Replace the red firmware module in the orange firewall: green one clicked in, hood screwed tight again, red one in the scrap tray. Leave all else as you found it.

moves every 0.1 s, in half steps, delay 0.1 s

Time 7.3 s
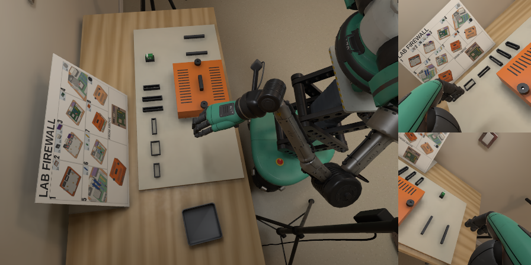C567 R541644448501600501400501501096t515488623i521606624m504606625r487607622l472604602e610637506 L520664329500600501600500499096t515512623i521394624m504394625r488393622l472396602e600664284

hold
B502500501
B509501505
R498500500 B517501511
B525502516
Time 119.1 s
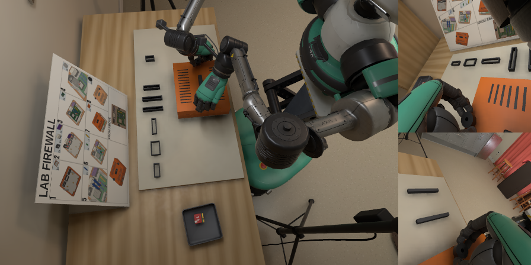C567 R508688405500600500572500569020t515528625i524565626m507563626r490540566l479539560e533619452 L513686360500600500562500578021t515474625i524439626m507437626r490460566l478461560e549620299

Rt502517495i498488497m499492496 Lt501488497i498505497m499507498r500500498l501500498
R500500500500502500500r500500497l501501497 L502500500500502500500t501482495i498508496m499509497r500500497
R500498498500524500500t501510498i499492498m500495498r500500497l501500497e501498504 L502500500500524500500i498510496l501500497e508488485
R500500498498566502500r500500497l500500498 L502500500500566500500i498510497m500510497r500500497
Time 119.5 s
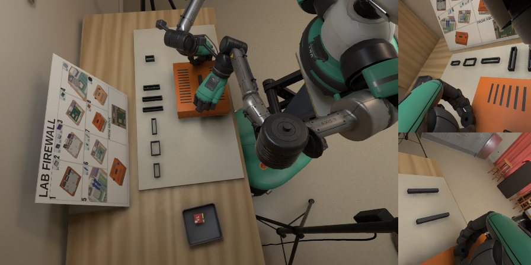C567 R508688405500600500573500569017t515530624i524563626m506562625r490540563l479539557e533619452 L513686360500600500563500578017t515471624i524440625m506438625r490460564l479461558e549620299

R500500500498600502500r500500497l500500498e509512536 L502500498502600500500r500500497l500500498e540474425
R500500500498612500500t502512497i498491497m500494498r500500497l500500498 L502500498502612498500r500500497l500500498
R500500500498614500500t503514496i498490497l500501498e523508562 L504500499500614498500m500509496r500500497l500500498e558488412
R500500500498614500500t503512496i498491497m500495498r500501498l500501498 L504500499502614500500
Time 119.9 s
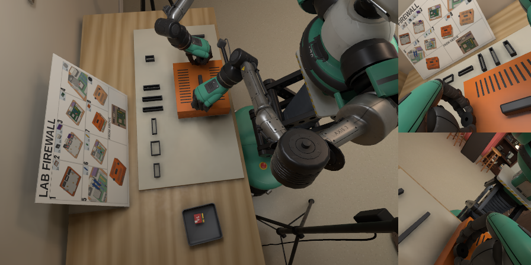C567 R508688405499600500599501513017t514530624i524563626m506562625r491540559l479539554e535621459 L513686360500600500596500527017t516471624i524440626m506439625r490460561l479460555e556616285

R502500500498608500500t503514496i498490497m500494498e537502577 L504500499502608500500t499484495r500499497l500499498e559494434
R502498500498596500500t503516495m500493497r499501498l500501499 L504500499502598500500e543482460
R500498500498586500500r499501499l500501499 L505500497502588500500
R502498500498578500500 L503500496504580501500r500499499l500499498e518482487
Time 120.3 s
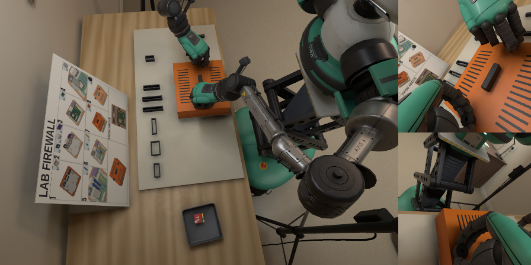C567 R508688405500600501580500440017t514530624i524562626m506561625r490541557l479540552e542621474 L513686360500600499587499452017t516471624i524440626m507438625r490459558l479460553e567613273

R502498500498572502500t503515496m499495498r500502499l500501499 L501500496502572500500
R502498500500568502500e541492547 L499500496502568500500
R502498500500570500500t503516495m500494498 L499500496500570500500t499485496r499499499
R502498500498576500500 L499500494500576500500
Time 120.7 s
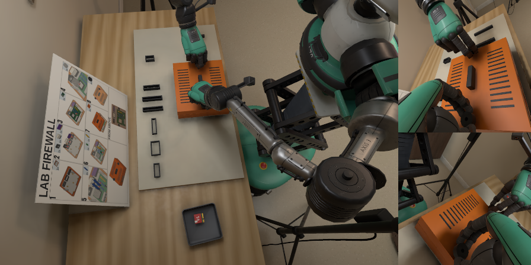C567 R508688405500600500536500407017t514530624i524562626m506561625r490543556l478542551e550620485 L514686360500600499549499413017t516471624i524440626m507438625r490458557l478459551e569612272

R502500500500582502500t504516495e544484539 L499502496500582498500e475544518
R502500500500580502500 L499502496500580498500
R502498500500574500500 L499502496502576498500
R502498500500572500500 L499502496500574498500e465520541
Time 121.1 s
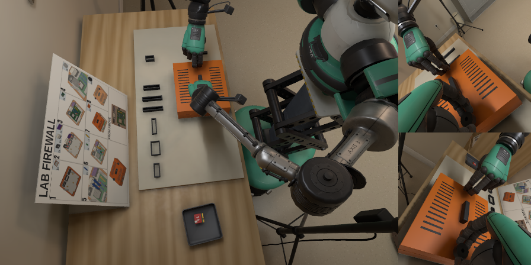C567 R508688405500600500479500402017t514530624i524562626m507562625r490543556l478542551e559618493 L514686360500600499494499400017t515471624i524440626m507438625r490458556l478459551e564621275

R502500498500572500500 L499502496500574500500
R502498498500574500500 L498502498500576500500i499509497m499511495r500499500
R502498498500576500500 L496502497498576500500e460508563
R502500498502582500500 L496502497498582500500
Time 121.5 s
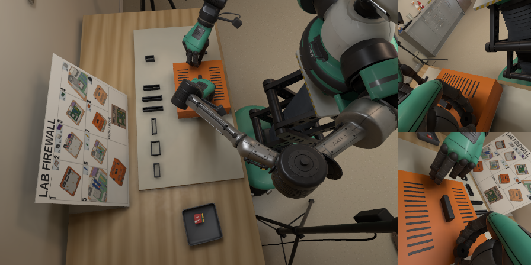C567 R508688406501600500432500426017t514530624i524562626m507562625r490543556l478542551e562616495 L514686360500600501443500418017t515471624i524440626m507438625r490457556l478459551e556625285

R502498498502592500500 L498500498498592500500e461500579
R500498498502602500500t506515495i498489496m499492496 L498500498498602500500
R501498496502608502500 L498500498498610500500e470494586
R501498496502612502500 L498500498498614500500
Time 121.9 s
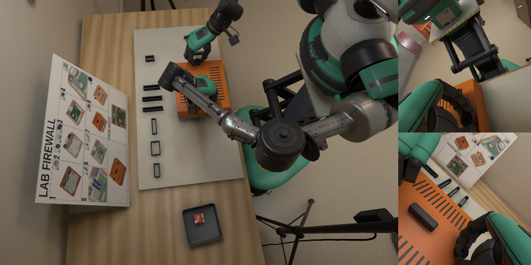C567 R508688406501600499401501484017t514530624i524562626m506562625r490543556l478542551e555616489 L514686360499600500405500470016t515471624i525440626m506438625r490457556l478459551e549625300

R500498498502614500500e426502403 L498500498498614500500e484484564
R501498496502592500500t503509498i499494499m500497499 L498500500498592498500t499492498i499504499m500506498
R501498496504546501500t500501500i500499500m500500501 L498500500498546498500t500499500i500501500m500501500
Rt499499500i500501500m500501500 Lt500501500i500499500m500499500
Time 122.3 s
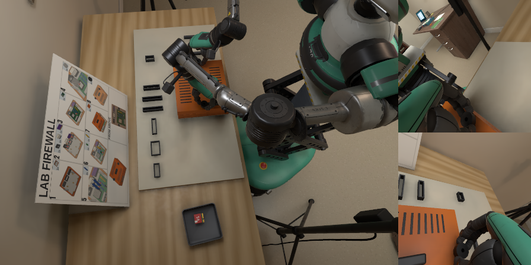C567 R508688406500600499418500557017t515530624i525563626m506562625r490543556l478542551e541617473 L514687360500600500410500545017t515471624i525441626m507438625r490457556l478459551e545623313

R500498498502498498500t500498500i500501500m500501500 L500500500500498502500t500501500i500498500m500499500
R500498498502474498500t501498499i500502499m500502499 L500500500500476502500t500502500i500498500m500498500
R500498500502432500500t501497500i500502500m500502500e534490552 L500500500500434500500t500502500i500497500m500497500e503508478
R500498500500402500500t500493500i499508499m500508499r500499502l500499501 L500500500500400500500t500507500i500490500m500492500r500501502l500501502
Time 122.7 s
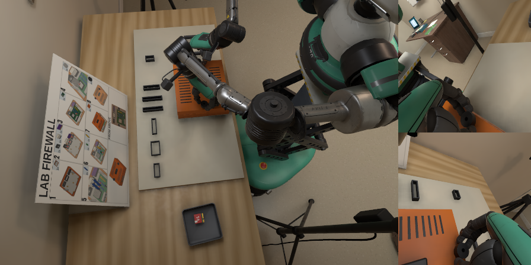C567 R508688405500600500417500555022t514528624i525565626m506565625r490543556l478542551e541617472 L513686360499600500410499543021t515473624i525438626m507436626r490457556l478459551e545623313

R502498500500390500500t500494501i499507500m501509500r500498506l501498505e573498588 L500500498500388500500t500506500i499490499m500491499r500500504l501502505e516510434
R502500502502388502500m501506500r500499505l500498504 L502500498500388500500t500503500m500494500r500501504l500501504
R502498502500392502500m500501500r500499503l501498504 L500500498502392500500m500499500r500503504e531502416
R502498502500400500500m500499500r500500502l500499504e554492545 L500500500502400500500r500503504l500500502
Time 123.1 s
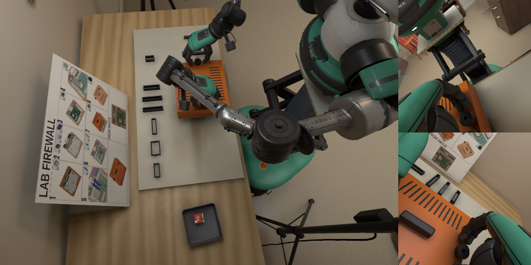C567 R508688405500600501402501483036t514522624i524572626m506573625r490541561l478540554e554616489 L513687360500600499405499469036t515479624i524428625m507427625r490458560l478460555e548625301

R498498502500412500500r500500502 L500498500502412500500r500501505
R498500502500422500500r500500502l500501503 L502498500502422500500
R498500502498428500500r500500502l501500502 L500496498502426500500l501500502e539488441
R497500504498428500500r500500502 L500498500502428500500
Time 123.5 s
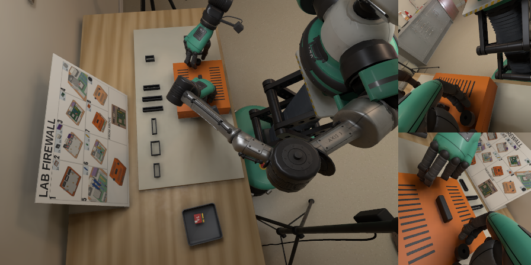C567 R508688405500600501433501426036t514521624i524572626m506572625r490541563l478539558e562615495 L513687360500600499444499417036t515478624i524427625m507428625r490460565l478460557e556625285

R498500502500428500500e485520492 L500498500502428500500
R498500500500428500500r500499501 L502500500502426500500l500500501
R500500500500424500500r500499501 L500498500502424502500e536464465
R500498500500420500500 L500498500500422502500e527442480
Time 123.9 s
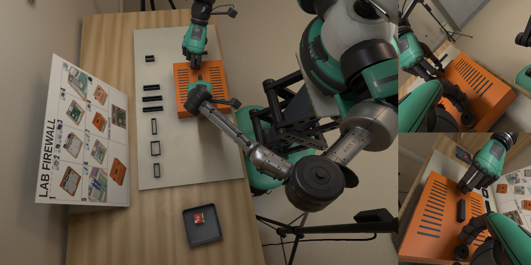C567 R508688405500600501480501402036t514521624i524572626m506572625r490541565l479539560e559618493 L513687360500600499494499400036t515478625i524427625m507428625r490460566l479460558e564622275

R500500498500422500500 L502496500500424500500
R500502500500428498500 L504498501502428500500
R500500500500434500500e477508476 L504498503502434500500l501501501e508464501
R500500500500434500500e483506479 L504500503500436498500e505502497
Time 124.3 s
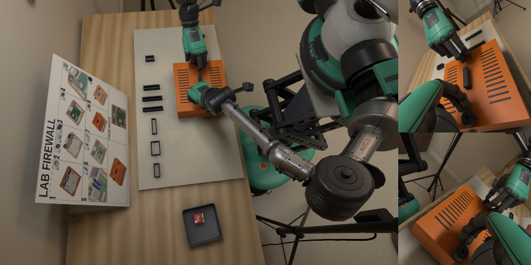C567 R508688405500600500535500406036t514521624i524572626m506572625r490540566l479539560e551621486 L513687360500600499548499412036t515478624i524427625m507428625r490460566l478460559e569610272

R500500500502426500500e456500445 L502502500498428498500e497542493
R498500498504416499500 L498502500498416500500e488552498
R496498497502406500500 L496498497500404502500
R498500500502396500500e458496421 L498498500500394502500
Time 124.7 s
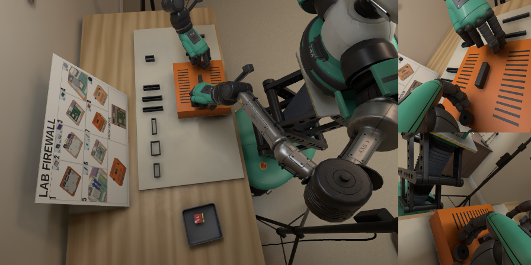C567 R508688405500600500578500438036t514521624i524572626m506572625r490540566l479539560e542621475 L514687360501600499586499449036t515478625i524427625m507428625r490460566l479461560e568615272

R500500500502390500500 L498498502498390502500
R500500500504388501500 L498498502498388502500e434508585
R500502500504388501500t501505500i500495500m500496500e479490438 L498500502498386500500t500495500i500503501m500505500
R498500500504388503500i500494500 L500500500496386499500
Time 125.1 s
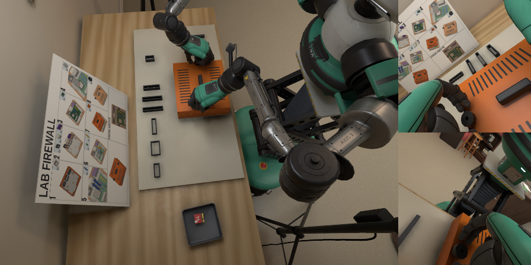C567 R508688405500600499599500512036t515521624i524572626m506572625r490540566l479539560e535621459 L513687360500600501597500524036t515478625i524427625m507428625r490460566l479461560e557618284

R498498500502406502500t500505500i500494500m500496500e493480469 L502498500496404497500t500495500i500505500m500505500e461512581
R500500500502448500500t500504500i500494500m500496500 L504500501496446497500t500495500i500507500m500505500
R500498502502482502500t500504500i500494500m500496500 Lt500498500i500507500m500505500
Rt500504500i500494500m500496500 Lt500501500i500506500m500505500
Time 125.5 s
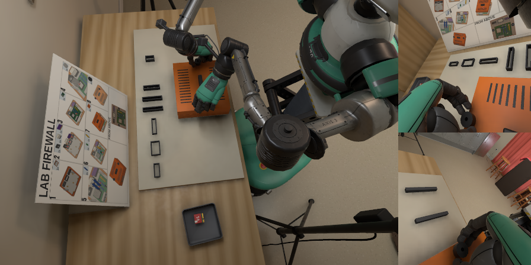C567 R508688405501600499573500568024t515527624i524565626m506567625r490540566l479539560e533618452 L513686360500600501563500578025t515473625i524433626m507434625r490460566l479461560e549620298

Rt500499500i499499499m500496500 Li500507500m500505500
Rt500499500m500496500 L500500500500500500500i500507500m500500499
Rt500501499i499497499m500501500 Lt500495499i499502499m500502499
R500500500500502500500t501508498i499493499m500498499l500500499 Lt501488498i498504498m499505498r500500498l500499498
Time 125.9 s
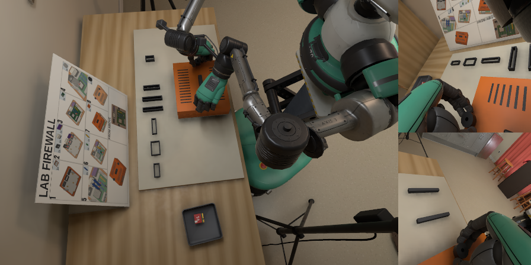C567 R508688405500600500572500569021t515527625i524564626m506563625r490540566l479539560e533618452 L513687360500600500562500578021t515475625i525439626m507438626r490460566l479461560e549620299

R500500500500508500500t501514497i499490498m500495498r500500497l500500497 L502500500500506500500t501483495i498507496m499508497r500500497l500500497
R500500500500540500500t501516496i499489497m500493497l501500497 L500500500500540500500t501488497i499507498m499506498l501500497
R500500500500582500500r500500497e505512523 L500500500500582500500i499507498r500500497l501500497e530476440
R502500500498606500500t503516495m499493497r500500497l501501497 L502498498500606500500t500488497i499507498m500506498r500500497
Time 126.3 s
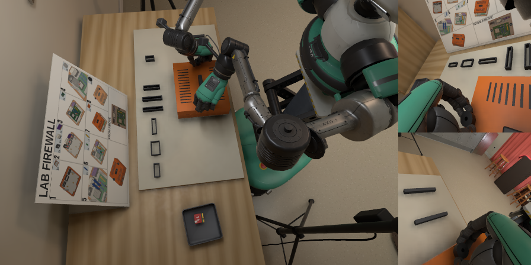C567 R508688405500600500580500560018t514530624i524562626m507563625r490540563l479539557e533619453 L513687360500600500571500571018t515472624i524439625m506438625r490460563l479461557e550620296

R502500500498612500500t504517495i498490497e517512557 L502498498500614498500t500486496i499508497m500507497l500500498e556480412
R500500500498614500500r500500497l500500498 L502500500502614498500t500484495r500500497l500500498
R500498500498612500500r500500497l500500498e535504576 L504498499502612500500t500483495i498509497l500499498e565492423
R502498500498604500500 L504498499502604500500m500507497r500499497l500499498
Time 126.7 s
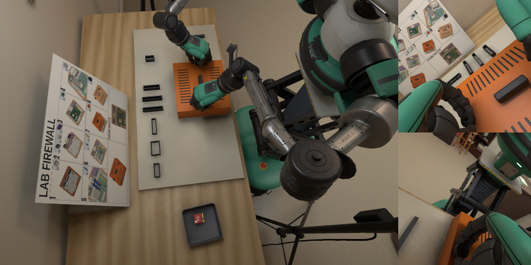C567 R508688405500600500599500484017t514530624i524562626m506562624r490540560l479540555e537622464 L513687360501600499600499498018t516472624i524439625m506439625r490460560l479461554e561616280

R502498500498592500500e542496571 L502500498502592500500m500508497l500499498e539478468
R502498500498584500500t504517495i498489496m500494498r500501498l500501498 L502498498504584501500
R502498500498576502500 L500498498504576501500t500485496r500499499l500499499
R502498500498572502500e543492551 L499498496502570500500
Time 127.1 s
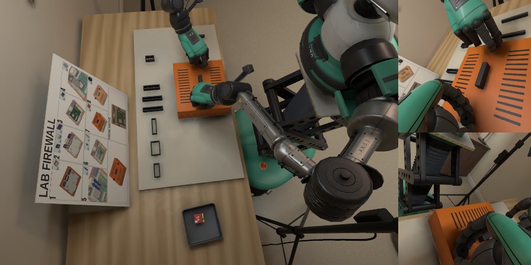C567 R508688405501600501565500424017t514530624i524562626m506562624r491540558l479540552e545621478 L513687360500600499575499434017t515471624i524438626m506438625r490459558l478459552e569612272

R502498500498570502500r499501499l500501499 L499498496500568500500e493514503
R502498500500572502500 L498500498500572500500m500509496r499499499
R502498500500578500500 L498500498502578498500
R502498500500582500500t505517495r500502500e543482535 L498500498502582498500e472542524
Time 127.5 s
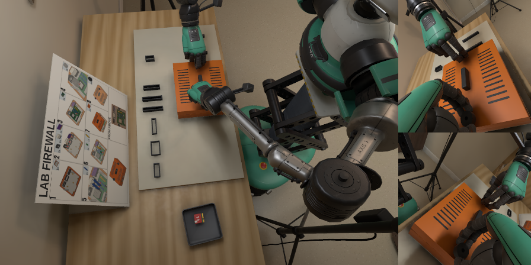C567 R508688406500600500518500402017t514530624i525562626m506562625r490541556l478541551e554620488 L514687360499600499532499405018t515471624i524438626m506438625r490458557l478459551e568615272

R502498500500580502500 L498500498500580498500
R502498500500576502500 L500500498500578498500
R502498498498574502500 L500500498500576498500e460520548
R502498498500574502500 L498500498500576500500
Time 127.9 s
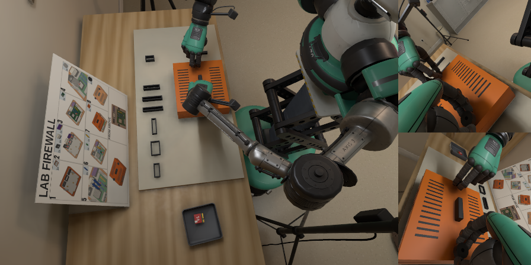C567 R508688406501600501461501408017t515530624i525562626m506563625r490543556l478541551e561617494 L514687360500600500475500403018t515471624i524438626m507438625r490458556l478459551e561623278

R504498499500574502500 L498500498500576500500
R503498496500576500500 L498500498498578500500t499485495r500499499e459506567
R503498496500586500500 L500500498498586500500
R501498496500598502500 L500500498498598500500e461498583
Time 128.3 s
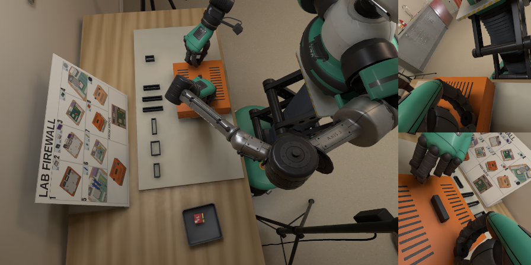C567 R508688406501600500418501442017t514530624i525562626m506563625r490543556l478541551e561617494 L514687360499600500427500432018t515471624i524438626m507438625r490458556l478459551e553625290

R501498496502606502500t505517495i497488496r500500499 L498500498498606498500
R501498496502610500500e422492419 L498498500498610500500e473492583
R501498496502612500500 L500498500498612500500
R500498498502608502500t504514496i498490497m500495498e433504409 L500498500498608500500t500488497i499507498m499507498e487482557
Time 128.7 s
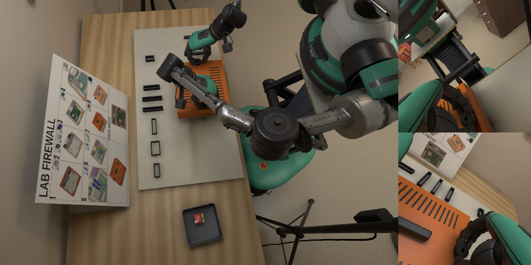C567 R508688406501600499401501514017t515530624i524562626m506562625r490543556l478541551e549617483 L514687360500600501400500500018t514471624i524439626m507438625r490457556l478459551e547625306

R500498498502570500500t501505499i499496499m500498499 L500498500498572500500t500495499i500502499m500503499
Rt500499500i500501500m500501500 L500498500498526500500t501500500i500499500m500499500
R500498498502500500500t500499500i500501500m500501500 Lt500501500i500498500
R500498498502490500500t500499500i500502500m500502500 L500500500498490500500t500501500i500498500m500498500
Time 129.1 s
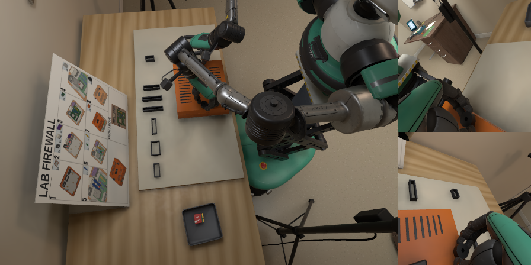C567 R508688406500600499421501561020t514528624i524563626m506563625r490543556l478541551e540618471 L514687360500600501413500549020t514472624i524438626m507437625r490457556l478459551e545622313

R500498498502454500500t501498500i500502500m500502500 L500500500500454500500t500502500i500498500m500498500
R500498500500414500500t501495500i500506500m500505500r500500501l500500501e548490568 L500500498500414500500t500505500i500494500m500494500r500500501l500500501e508512463
R502498500500392500500t500493500i500508500m500508500r500497503l501498503 L502500500500392500500t500506500i500491500m500492500r500502504
R504498501500388502500t500495500m500506500r500498506l500499504 L502500500500388500500t501504500r500501503l501502505e521508428
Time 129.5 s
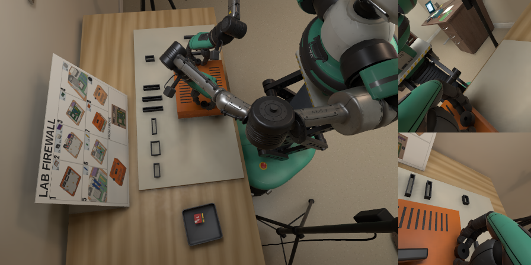C567 R508688405501600500406501533026t515526624i524566626m506566625r490543556l478541551e545617478 L513687360500600500402500519026t514475624i524435626m507433625r490457556l478459551e546624310

R502500502500390502500t500498500r500499504l501498504 L500500500500390500500r500502506l500501503
R502498502500394500500r500500503l500499505e563496552 L500498498502394500500l501502504e536500412
R500498502500406500500i500500499r500500502 L502500500502406500500r500500504l501502503
R498498500498418502500r500500502 L500498500502418500500r500500502l501501503
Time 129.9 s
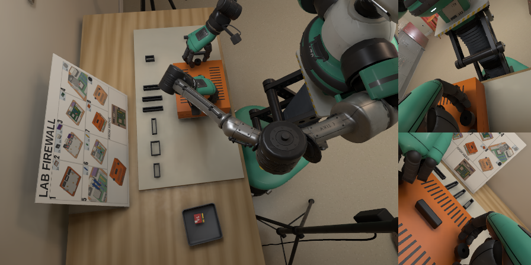C567 R508688405501600501410501456036t515521624i524573626m506572625r490541561l479539556e559616493 L513687360500600499418499443036t515479624i524428626m507427625r490460562l478460556e551625294

R498500502498424502500r500500502l501500502e511492506 L500498500502426500500r500500502e538492439
R499498504500428500500r500500502 L500498500502426500500r500500502
R498498502500428500500r500500502e489494492 L500498500502428500500l500500501
R498498500498428500500r500500502 L502498500502428502500r500500501
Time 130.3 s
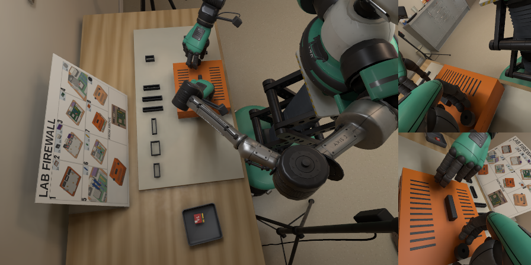C567 R508688406500600501449501414036t515521624i524572625m506572625r490541564l479539559e562615495 L513687360500600499462499408037t515479624i524428626m507427625r490460565l479461558e559624281

R498500500498426500500 L502498500502426502500
R500502500500422500500 L502500500502424500500e534460467
R500498498500420500500e457512465 L500498500500422500500e525438484
R500498498500424500500 L500498500500426500500
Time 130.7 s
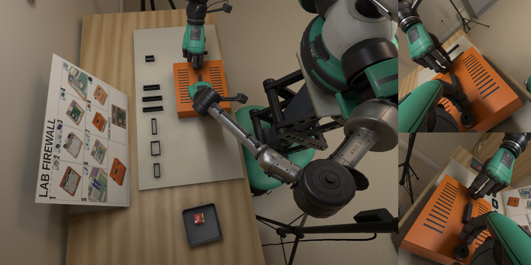C567 R508688406500600501501501400036t515521624i524573625m506572625r490541566l479539559e556618491 L513687360500600500515500401037t515479624i524428626m507427625r490460566l478462559e566618273

R500498500500430500500 L502496502502432500500
R502502500500434500500e479508477 L504498503500436500500e506482499
R500500500500434500500e459502451 L504500503500432498500e503524492
R498500498502422498500 L500502500500420500500e495554493
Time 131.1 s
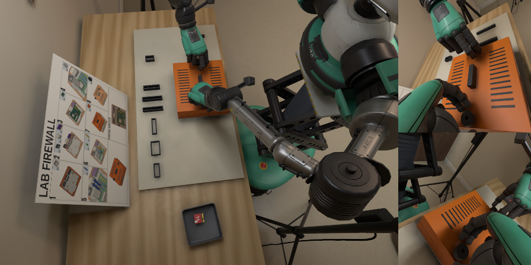C567 R508688405499600499551500414036t515521624i524573625m506572625r490541566l479539559e548620483 L514687360500600499562499421037t515479624i524428626m507427625r490460566l478462559e569608273

R498502498504412499500 L498500498498410500500
R498500500502402500500e457500425 L496498497498400502500
R500500502502392502500 L498498502498392502500
R500500500502388502500e467494424 L498498502498388502500
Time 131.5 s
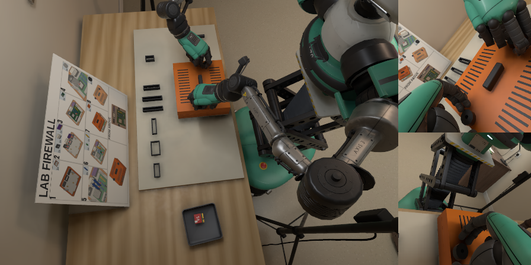C567 R508688405500600499592500461036t515521624i524573625m506572625r490541566l479539559e539620469 L514687359501600500597499474037t515479624i524428626m507427625r490460566l478462559e565616274

R500500500504388501500t500502500m500499500 L498500500498386500500t500499500i500502500m500502500e436514589
R498500500504388501500t500505500i500496500m500495500 L498500500498386500500t500495500i500506500m500505500
R498498500502390502500t500505500e490482458 L500498500496390499500m500505500e451518592
R500498500502424502500t500505500i500496500m500495500 L504500501496424499500t500496500i500506500m500506500e469506566
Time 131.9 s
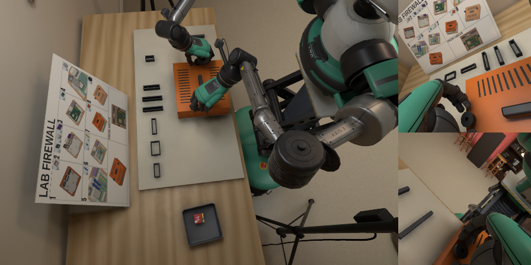C567 R508688405500600499591500541033t515523624i524572625m506571625r490541566l479539559e534619455 L513687360500600502585500553033t515478624i524430626m507429625r490460566l478462559e553620290

Rt500505500i500496500m500495500 L504498503496466499500t500496500i500506500m500506500
R500500500502494500500t500504500i500496500m500495500 L502500500498492498500t500496500i500506500m500506500
R500500500t500499500i500496500m500495500 Lt500496500i500506500m500506500
Rt500499500i500496500m501500500 Lt500499499i499502499m500501499
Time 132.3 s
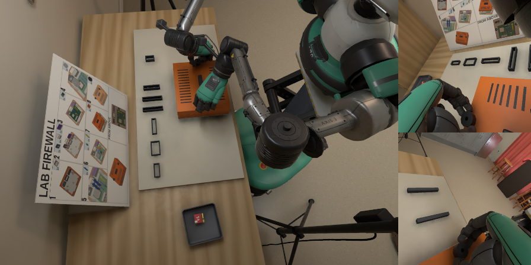C567 R508688405500600500573500569022t515528625i524566625m506564625r490541566l479539559e533617452 L513687360499600500562500579021t515473624i524437626m507436626r490460566l478462559e549620299

Ri500496501 Lt501492498i499504498m499503498r500500499l500499499
Ri500496501m500501500 L502500500500502500500t501485496i499507497m499506497r500500497l501499498
R500500500500506502500t500506499i499499499m499497499 L500500500500506500500t501482495i499509497m499507497l501499497
R500500498500540502500t501511497i499497498m499494498r500500497l500500498 L500498500500540500500m500507497r500500497
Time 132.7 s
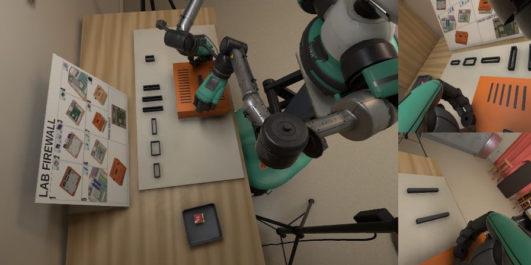C567 R508688405500600500573500569022t515527625i524563626m507564625r490541566l479539559e533617452 L513687360500600500562500578019t515472624i524438625m506438625r490460565l478461558e549620299

R500500498500582500500e505514523 L500498500500582500500i498509497m500507497r500500497l501500498e530476440
R500500500500606498500i499495498m500494498r500500497l501500497 L500500500500606500500r500500497l500500498
R502498500498612500500t501511497r500500497e518510555 L502498500502612500500r500500497l500500498e556482412
R502498500498614500500m500494498l501501497 L502498498502614500500
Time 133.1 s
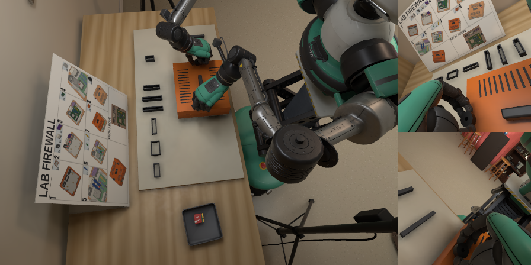C567 R508688405500600501597500525018t515530624i524563625m506563625r490541563l479539557e534619456 L513687360500600499592500539018t515471624i524439625m506439625r490460561l479460555e554617288

R502498500498612500500r500500497e534502578 L502500498502614500500r500499497l500499498e564492425
R502498500498602500500t501513497i499495499m500493498r500500497l500500498 L502498498502604500500
R500498500498592500500t501515496i499494498m500493497l500500498e542496571 L502498498502592500500e537478467
R500498500498584500500t502516495m500492497r499501497l500500498 L502500498502584500500i498510497r500499498l500499498
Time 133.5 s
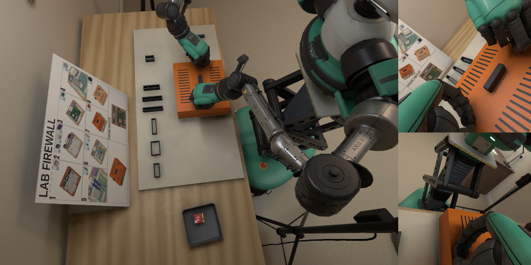C567 R508688405500600500585500448018t515529624i524562625m506563625r491540560l479540554e540620471 L513687360500600499592499460017t515471624i524438625m506438625r490459558l478460553e567615273

R502498500500576502500l500501498 L500498498502576500500
R502498500500570502500t501511497i499496499m500494498e543490551 L500498498502570498500
R502498500498568500500t501512497i499495499m499493497r500501499l500501499 L498500498502568498500r499498499e493514503
R502498500498572500500i499496499l500501499 L498500498502572500500
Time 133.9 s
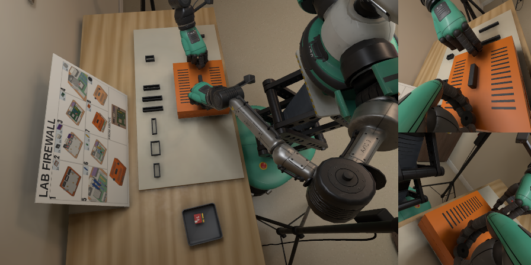C567 R508688405500600501543501410018t515530624i524562625m507563625r490541557l479540552e549619484 L513687360500600499555499417017t515470624i524437625m506438625r490458556l478459551e569612272

R502498500500578500500t501511497m500494497r500501499 L500500498500578500500
R500498500500580500500t502513496m500493497r500501499 L500500498500582498500
R500498500500578502500t502514496i499494498m500492497e534478526 L500500498500578498500e464532535
R502498500500572502500t503516495m500491496 L500500498502572498500
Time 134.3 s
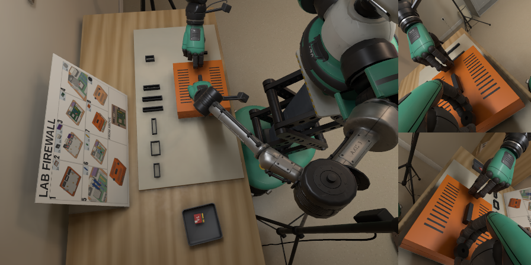C567 R508688406500600500488500401018t514530624i524562625m506563625r490542556l478541551e558617492 L513687360499600499503499400017t516470624i524437626m506438625r489457556l478458551e565620274

R502498498500570500500e520494513 L500500498500572498500e482514524
R502498498498572498500 L500500498500574498500
R502498498500574500500 L500500498498574498500
R502498498500576500500 L500500498498576498500t500485496i498512497e462504565
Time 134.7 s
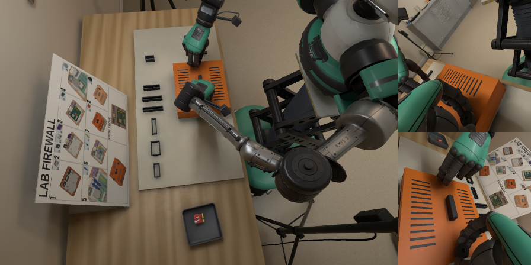C567 R508689406500600500440500420017t514530624i524562625m507563625r490543556l478541551e562615495 L513687360499600501451500413017t515470624i524437626m506438625r489457556l478458551e558624283

R502498498500586500500 L500500498498586500500
R500496498500598500500 L500500498498596500500
R500498498500606500500 L500500498498604500500e467498584
R500498498502610500500 L500500498498610500500
